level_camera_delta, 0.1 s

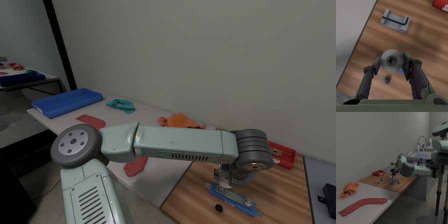R 201 434 351, 11 89 45, 97 0 -23, 53. Base. Camera 523, 0 46 89, 100 0 0

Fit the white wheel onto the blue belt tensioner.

R493508499500498501491 B500500500
